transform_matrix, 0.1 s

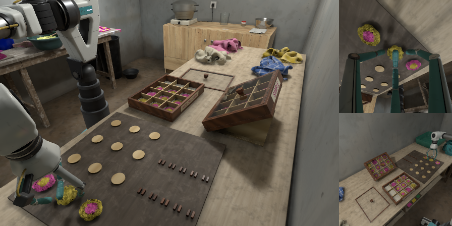R 464 -594 31, -16 23 -96, -98 -11 14, 64, tips 0 -42 200, 36 21 199, 27 -15 166. Base. Camera 836 -779 472, -33 76 -56, 92 39 -1
matrix: 0.076 -0.984 -0.161 0.464 -0.968 -0.112 0.227 -0.594 -0.241 0.138 -0.961 0.031; gripper: 0.064; thumb: 0.000 -0.042 0.200; index: 0.036 0.021 0.199; middle: 0.027 -0.015 0.166
base: 0.000 0.000 0.000

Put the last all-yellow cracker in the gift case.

matrix: 0.076 -0.984 -0.160 0.464 -0.968 -0.112 0.226 -0.594 -0.240 0.138 -0.961 0.031; gripper: 0.059; thumb: 0.000 -0.036 0.200; index: 0.031 0.018 0.199; middle: 0.027 -0.016 0.166
